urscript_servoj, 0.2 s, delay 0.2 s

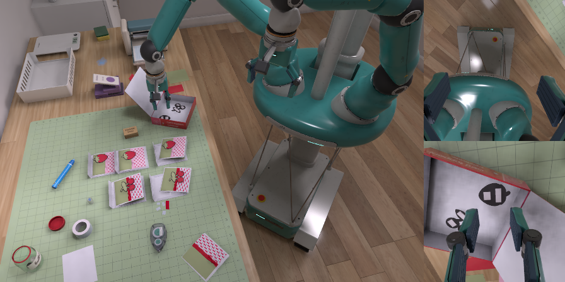R joints 39 25 103 -23 42 -63, 388 -492 79, 0 0 -100, 65 -76 0, 37. L joints -44 38 61 -14 95 45, 434 -66 378, 0 0 -100, 0 -100 0, 96. Torso joints 499. Camera 1005 118 862, -55 -34 -76, -52 85 0
servoj([0.6753, 0.4315, 1.7965, -0.4093, 0.7355, -1.1035]) # right
rq_move(157) # right
servoj([-0.7731, 0.6661, 1.0588, -0.2489, 1.6635, 0.7810]) # left
rq_move(0) # left
set_torso([0.499])

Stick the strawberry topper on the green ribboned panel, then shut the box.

servoj([0.6838, 0.4614, 1.8089, -0.4279, 0.6938, -1.0855]) # right
servoj([-0.7729, 0.6666, 1.0579, -0.2488, 1.6641, 0.7808]) # left
